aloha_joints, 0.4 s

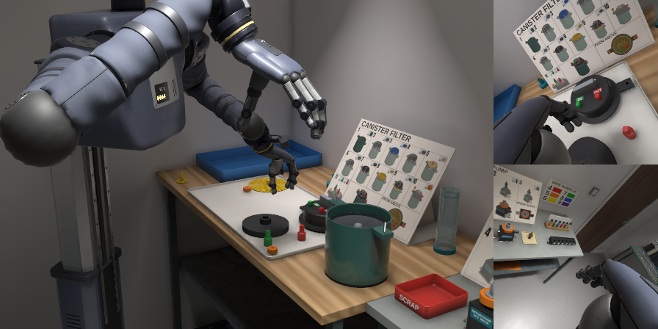R joints 75 68 -43 129 -105 99 -127, 448 -278 1361, 0 0 -100, 100 0 0, 96, tips 15 -12 123, 21 106 124, 4 106 125, -13 107 122, -28 104 102. L joints -40 59 -5 135 2 -87 106, 276 406 1005, 0 0 -100, -49 -87 0, 47, tips 15 -16 125, 24 -78 126, 7 -78 126, -10 -40 66, -21 -39 59. Torso joints 923. Base. Camera 667 -1116 1578, -29 91 -31, 95 31 -1
[-0.696, 1.030, -0.079, 2.359, 0.032, -1.522, 1.854, 0.49, 0.015, -0.016, 0.125, 0.024, -0.078, 0.126, 0.007, -0.078, 0.126, -0.010, -0.040, 0.066, -0.021, -0.039, 0.059, 1.305, 1.183, -0.749, 2.254, -1.840, 1.722, -2.225, 1.00, 0.015, -0.012, 0.123, 0.021, 0.106, 0.124, 0.004, 0.106, 0.125, -0.013, 0.107, 0.122, -0.028, 0.104, 0.102, 0.923, 0.000, 0.000, 0.000]

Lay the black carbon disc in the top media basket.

[-0.863, 0.946, -0.050, 2.206, -0.081, -1.363, 2.000, 0.49, 0.015, -0.016, 0.125, 0.024, -0.078, 0.126, 0.006, -0.077, 0.125, -0.010, -0.040, 0.066, -0.022, -0.039, 0.059, 1.305, 1.181, -0.750, 2.252, -1.841, 1.722, -2.226, 1.00, 0.015, -0.012, 0.123, 0.021, 0.106, 0.124, 0.004, 0.106, 0.125, -0.013, 0.107, 0.122, -0.028, 0.104, 0.102, 0.923, 0.000, 0.000, 0.000]
